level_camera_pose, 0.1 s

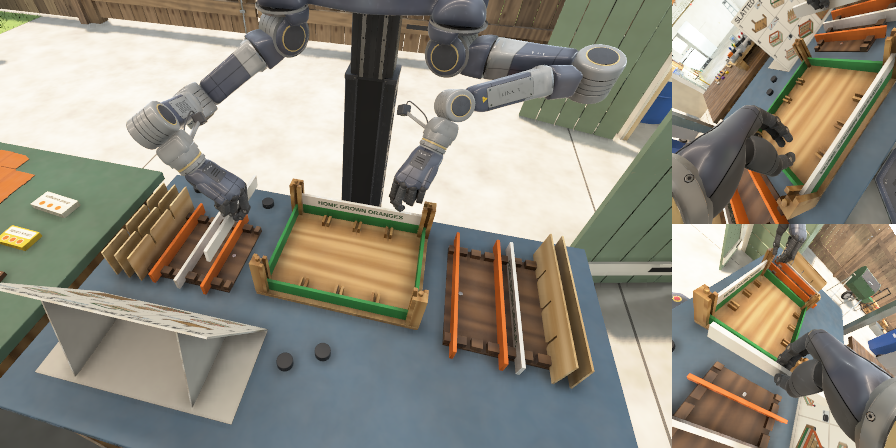R -220 581 580, -2 100 0, 97 2 -25, 3, tips 15 37 124, 23 55 125, 6 55 125, -11 43 56, -22 41 51. L 166 598 638, -1 100 0, 64 1 77, 15, tips 15 -32 125, 24 -62 126, 7 -61 125, -10 -40 66, -21 -39 59. Base. Camera 749, 1 73 69, 100 -1 0
R445645395498600500597502475003t500500500i500500500m500500500r500500500l500500500 L541649410499600500564501577015t500500500i500500500m500500500r500500500l500500500 B500500500

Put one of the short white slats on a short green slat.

R455642394499600499597501475000t502519493i498489496m499490495l501499501 L549650405497600500575502566015
